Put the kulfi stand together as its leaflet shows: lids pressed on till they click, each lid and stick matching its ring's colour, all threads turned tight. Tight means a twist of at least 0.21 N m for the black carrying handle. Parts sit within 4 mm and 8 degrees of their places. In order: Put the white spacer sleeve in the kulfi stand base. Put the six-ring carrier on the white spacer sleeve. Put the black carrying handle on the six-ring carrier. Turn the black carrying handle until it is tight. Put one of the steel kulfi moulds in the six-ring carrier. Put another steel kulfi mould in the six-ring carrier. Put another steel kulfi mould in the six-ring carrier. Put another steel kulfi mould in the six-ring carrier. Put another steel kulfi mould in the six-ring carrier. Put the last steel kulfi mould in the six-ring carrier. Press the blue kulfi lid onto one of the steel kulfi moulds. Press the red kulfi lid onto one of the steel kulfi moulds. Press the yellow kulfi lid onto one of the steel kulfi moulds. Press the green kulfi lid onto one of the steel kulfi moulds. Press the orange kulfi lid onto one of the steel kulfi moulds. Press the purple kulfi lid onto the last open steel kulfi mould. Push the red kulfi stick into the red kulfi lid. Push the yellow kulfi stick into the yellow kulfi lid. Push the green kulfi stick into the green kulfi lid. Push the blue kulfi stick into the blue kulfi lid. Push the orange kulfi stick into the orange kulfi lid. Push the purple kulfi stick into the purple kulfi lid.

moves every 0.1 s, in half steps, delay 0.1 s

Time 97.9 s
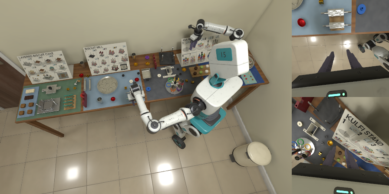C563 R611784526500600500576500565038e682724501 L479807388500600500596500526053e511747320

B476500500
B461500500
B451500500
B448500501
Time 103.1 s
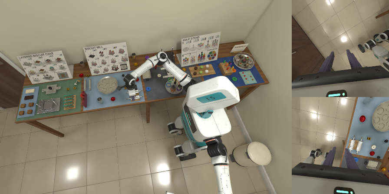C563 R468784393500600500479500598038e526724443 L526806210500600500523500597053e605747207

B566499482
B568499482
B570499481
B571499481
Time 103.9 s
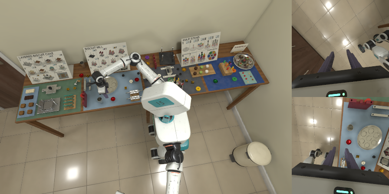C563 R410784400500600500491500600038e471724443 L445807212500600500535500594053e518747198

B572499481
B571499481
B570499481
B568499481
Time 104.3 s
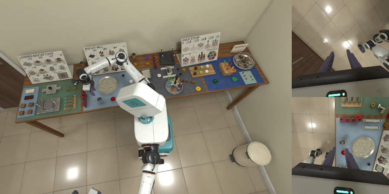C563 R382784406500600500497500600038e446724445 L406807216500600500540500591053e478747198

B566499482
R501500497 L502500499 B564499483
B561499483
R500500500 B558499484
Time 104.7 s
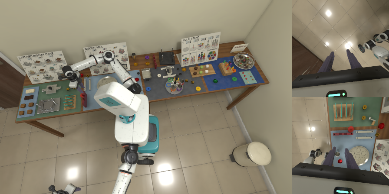C563 R360784412500600500502500600038e428724447 L375807221500600500545500589053e451747199

B554499485
B551499487
B547499488
B542500488
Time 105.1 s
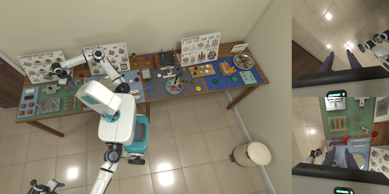C563 R340784419500600500506500600038e409724451 L347807227500600500549500587053e421747202

B538500489
B533500491
B528500493
B524500494
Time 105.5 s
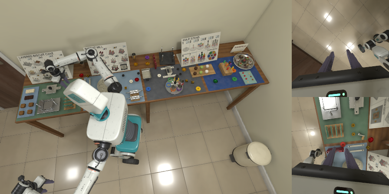C563 R326784424500600500510500600038e394724455 L326807233500600500552500586053e396747206

B519500495
B513500496
B508500498
B503500498
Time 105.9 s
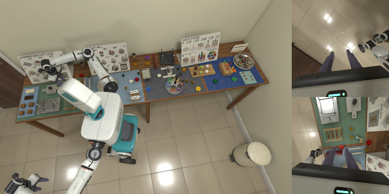C563 R321784426500600500511500599038e389724456 L318807235500600500553500585053e388747207

B500500491
B499500477
R501500502e503494498 L499498503 B500500462
R502502503 B501500450
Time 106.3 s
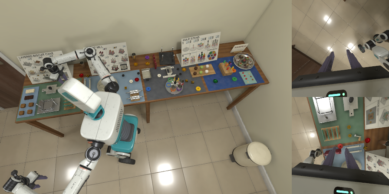C563 R327784433500600500517500598038e397723459 L312807243500600500558500581053e379747210

L499500503 B501500440
R501500502 L499500503 B500500434
B500500430
R501500502500502500500 B500500430
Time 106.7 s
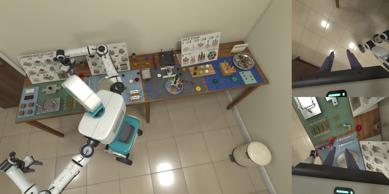C563 R348784453500600500536500593038e422723464 L296806270500600500573500568053e355747224

B500500434
B500500442
B500500452
R499500498 L499500498 B500500465
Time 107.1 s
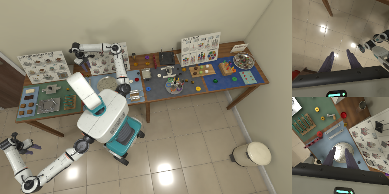C563 R371784468500600500553500585038e446723464 L286806296500600500584500554053e336747241

B500500479
R498500497 L500500496
R496498498
R497498499500498500500
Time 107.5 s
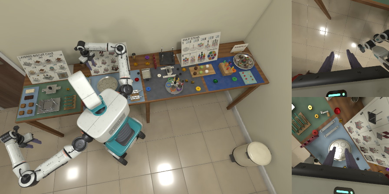C563 R375784470500600500557500582038e450723464 L284806302500600500586500551053e332747245

R500500500
hold
hold
hold
R485502507502504503526
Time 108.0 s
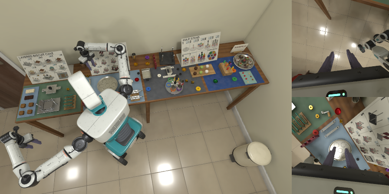C563 R375784469500600500556500583038e450723464 L284806301500600500586500551053e333747244

R466506517507508507500
R437510532512516516500
R414514544518522522500
R396516560523528526500
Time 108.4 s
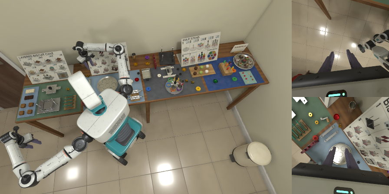C563 R367785473494600505561500579044e446723464 L284806301500600500586500551053e333747244

R383518573527532528500
R382518583532534529500e427506477
R386516590534536528500e423510470
R400514600536534527500e419520468
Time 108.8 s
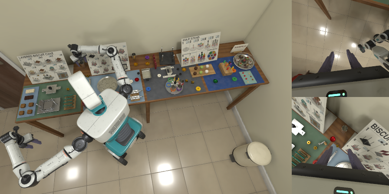C563 R344789489479594527578499562064e432725460 L284806301500600500586500551053e333747244

R416516611538532523500e419536465
R448514613533528519500
R474512601527522514500
R492518566517512508500
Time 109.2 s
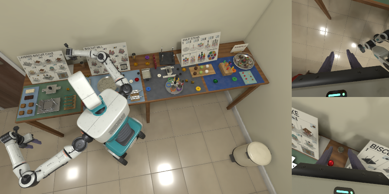C563 R326793512475580555591500542064e415733453 L284807301500600500586500551053e333747244

R499528529508504505500e495528508
R500522512504502502500e503520508
R500514504e500512504
R500506500
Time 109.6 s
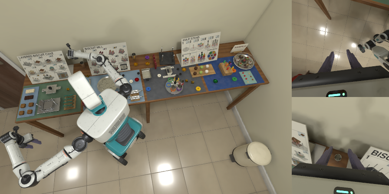C563 R325798521476575562593500536064e412740453 L284806301500600500586500551053e333747244

hold
R500500500
hold
hold
R500516500
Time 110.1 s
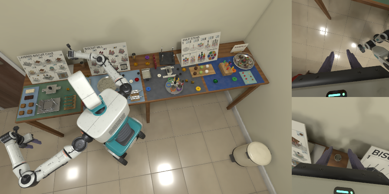C563 R325798521476574562593500536064e412740453 L284806301500600500586500551053e333747244

R497534499
R496558500
R496572500
R498572501
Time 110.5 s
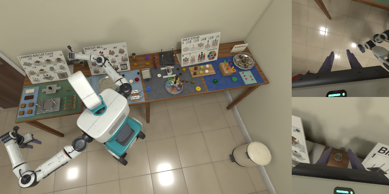C563 R325805521476574562593500536064e411743453 L284806301500600500586500551053e333747244

R498566501
R499560498
R499554498
R500538500
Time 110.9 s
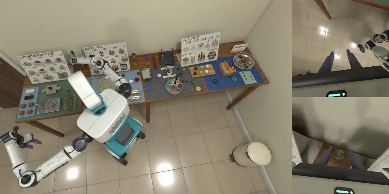C563 R324822521476574562593500536064e408753452 L284806301500600500586500551053e333747244

R501524502
R500510500
hold
hold
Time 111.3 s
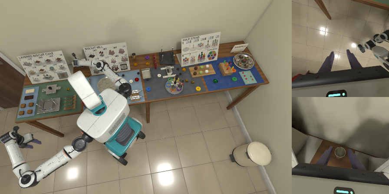C563 R324827521476574562593500536064e408755451 L284806301500600500586500551053e333747244

R500500500500500500460
R500500500500500500460
R500500500500500500460
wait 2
R500500500500500500460
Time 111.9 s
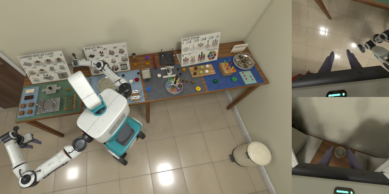C563 R324826521476574562593500536040e408755451 L284806301500600500586500551053e333747244

R500500500500500500490
R500500500500500500490
R500500500500500500490
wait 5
R500486500
R500468500
R500442500
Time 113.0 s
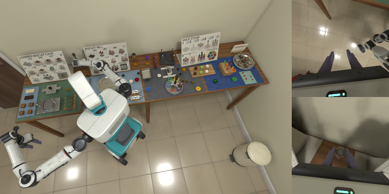C563 R324825521476574563593500536040e408755452 L284806301500600500586500551053e333747244

R500420500
R504398495
R507384489
R515382474e528424504
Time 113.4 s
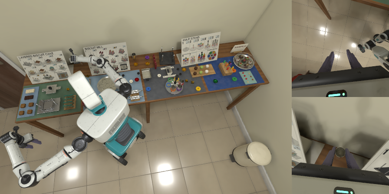C563 R325805520476574563593500536040e412741454 L284806301500600500586500551053e333747244

R524392459e543420504
R548414444
R570432438499498498500
R589442454
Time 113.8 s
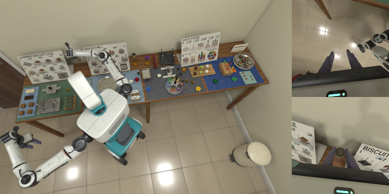C563 R330785512475574563593500536040e421728455 L284806301500600500586500551053e333747244

R602444474
R607444490497498499500
R609442498e610480514
R610442502
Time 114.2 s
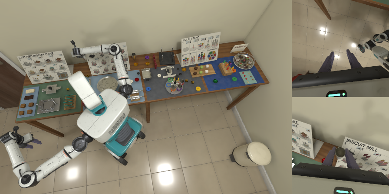C563 R355770504473574562592501539040e451718461 L284806301500600500586500551053e333747244

R610444507499500498500
R609446512499498498500e598526510
R606446514e590536508
R596450514501500497500
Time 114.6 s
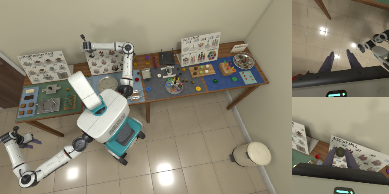C563 R379757506472574561592501540040e473722463 L284806301500600500586500551053e333747244

R580458511501500497500
R557472509
R536484506
R518492503
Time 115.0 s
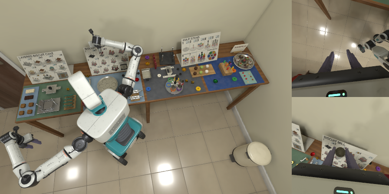C563 R394749507473574561591500541040e483727462 L284806301500600500586500551053e333747244

hold
hold
hold
hold
B501500494
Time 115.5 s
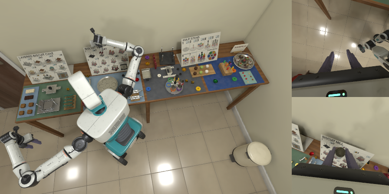C563 R395749508473574561592500540040e483727462 L284806301500600500586500551053e333747244

B502500484
B503500473
R502500503 L499500503 B504500463
R503500501 B505500453
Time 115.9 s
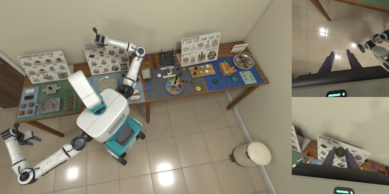C563 R402749510476574563593500536040e488727461 L282806309500600500588500547053e328747249

R503500501 B505500445
L501500502 B506499437
B507499431
B508499427
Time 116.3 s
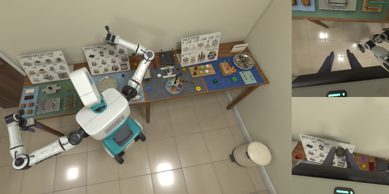C563 R430749514487574566598500520040e506727452 L278807336500600500595500532053e313747270

B508500424
R502500499 L500500500 B508500423
B508500424
B508499426
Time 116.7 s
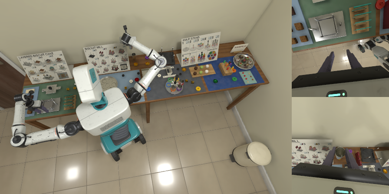C563 R474749512504574567600500494040e533728430 L280807380500600500600500506053e296747312

B507499429
B507499434
B506500441
R498500501 B505500449
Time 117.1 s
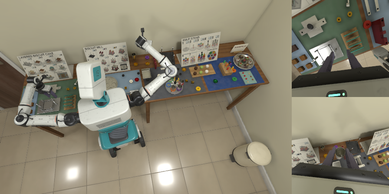C563 R504749504516574565597500476040e545728414 L289806411500600500599500487053e292747336

L499500498 B504500458
R498498501 B503500468
B502500479
R497500499 L497500499 B501500490
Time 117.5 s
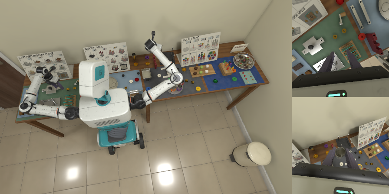C563 R525749494525574562592500462040e553727399 L299806432500600500596500473053e291747358

R496500500 L496500498
hold
hold
hold
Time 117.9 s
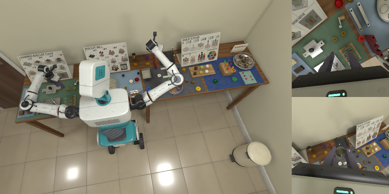C563 R526749493526574562592500461040e553727399 L299806433500600500596500472053e291747359

R508508495500506500500
R518520487500512500500
R533536477500522500500
R546550469500532500500
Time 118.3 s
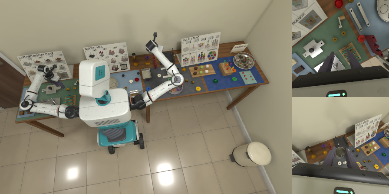C563 R529752491530574560589500455040e554729398 L299806433500600500596500472053e291747359

R562564459500542500500
R571576451498550501500
R575580446498554501500
R574582445499554498500
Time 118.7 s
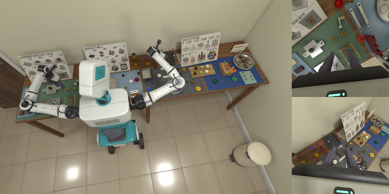C563 R541764483545574549573501432040e557736396 L300806433500600500596500472053e291747359

R573582443499552498500
R569580445500552500500
R558570452500544500500
R543560464500532500500
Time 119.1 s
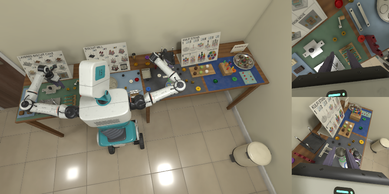C563 R557783471561574527540500408040e560744393 L300806433500600500596500472053e291747359

R525546480500518500500
R509534492498508501500
R502520499
R498512501
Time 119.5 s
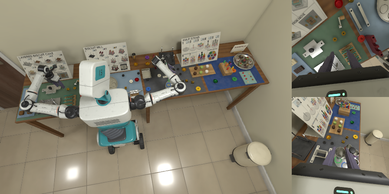C563 R563794466565575516524500403040e561748392 L300806433500600500596500472053e291747359

hold
hold
R500500500
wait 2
R500514500
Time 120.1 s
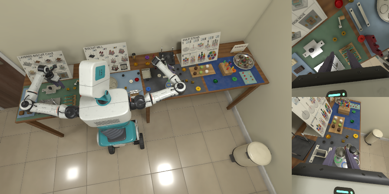C563 R563795466565575516525500403040e561748392 L300806433500600500596500472053e291747359

R500530500
R500544500e503516501
R500554500
R502558499
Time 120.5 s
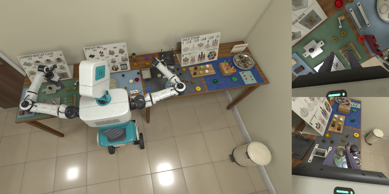C563 R563803466565575516524500403040e561750393 L300806433500600500596500472053e291747359

R500556500
R500556500
R499554498
R500550500
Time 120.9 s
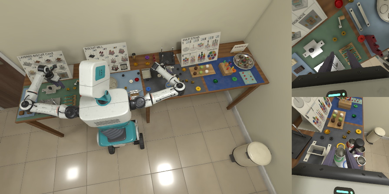C563 R563815466565574516524500403040e561752394 L300806433500600500596500472053e291747359

R500546500e500510507
R498534501e500510507
R498520501
R500508500
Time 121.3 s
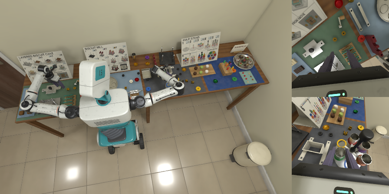C563 R563824466565574516525500403040e560753395 L300806433500600500596500472053e291747359

hold
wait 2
R500502500500500500512
hold
hold
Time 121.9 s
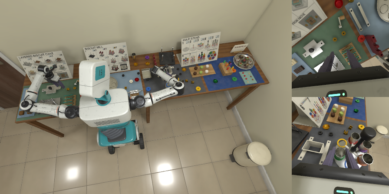C563 R563824466565575516525500403040e560753395 L300806433500600500596500472053e291747359

hold
R500500500
hold
R500490500
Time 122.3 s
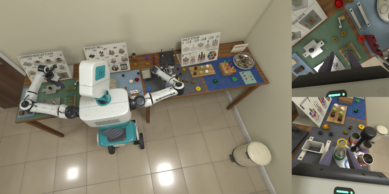C563 R563825466565575516525500403052e560753395 L300806433500600500596500472053e291747359

R500476500
R488458496500498500512
R469440491498494504500
R437446483496488509500
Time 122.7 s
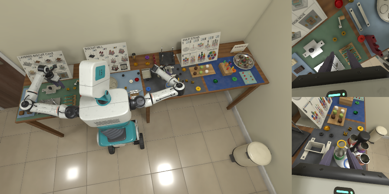C563 R561818465564575517526500403052e561753394 L300806433500600500596500472053e291747359

R399476471495482515500
R375498462493476519500
R369504459489474521500
R368504458489476521500
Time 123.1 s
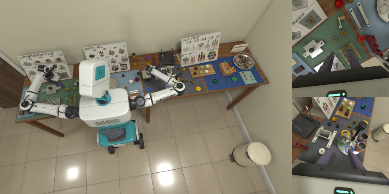C563 R538813459551583523541500409064e561752394 L300806433500600500596500472053e291747359

R365504457488476519500e479472549
R365504457487476520500e471464556
R367502456487476520500e464466560
R367502456486474518500e452466567
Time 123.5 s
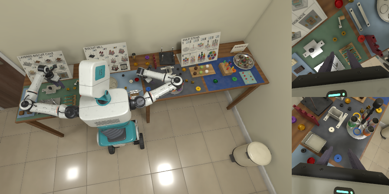C563 R509813450535591524557500418064e556746403 L300807433500600500596500472053e291747359

R365502454484474519500
R365502454483474518500
R365502454483476518500
R364502453480476517500e417474571
